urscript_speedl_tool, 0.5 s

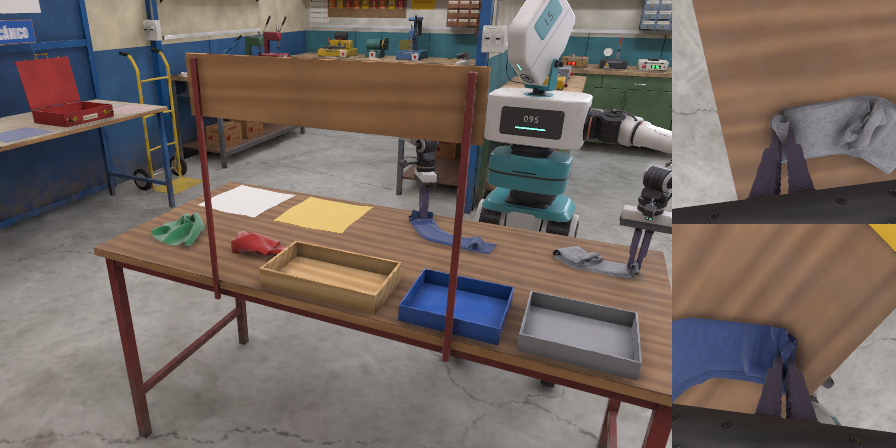R 311 708 1752, 1 100 -5, -10 5 99, 6. L 851 696 1345, -3 100 2, -90 -4 43, 9. Base. Camera 1523, 0 39 92, 100 0 0

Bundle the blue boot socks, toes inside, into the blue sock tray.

speedl(in_tool([0.000, 0.000, 0.000, 0.00, 0.00, 0.00]), a=5) # right
rq_move(243) # right
speedl(in_tool([-0.002, 0.043, -0.066, 0.21, 0.00, 0.02]), a=5) # left
rq_move(243) # left
set_base([0.000, 0.000, 0.000])
